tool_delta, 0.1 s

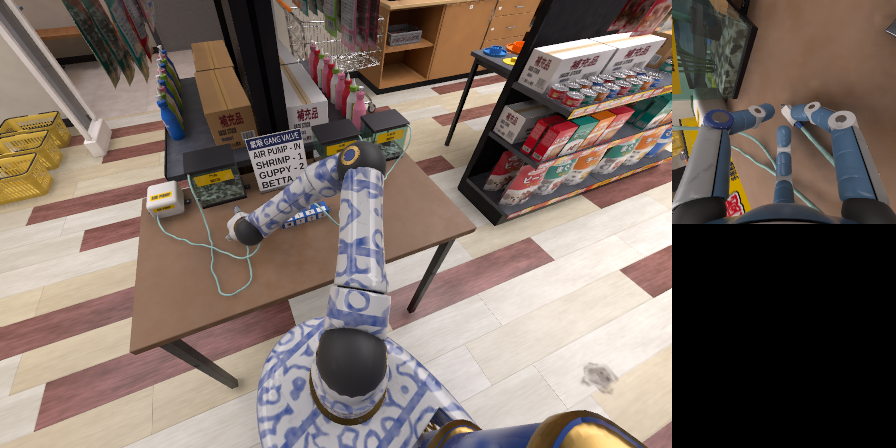R -319 691 573, -42 66 62, 22 74 -63, 22, tips 0 -21 145, 15 9 144, -16 9 144. Camera 1518, 0 77 64, 100 0 0

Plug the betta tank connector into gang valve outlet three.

R501508507500500500501t500498502i502501502m497502502
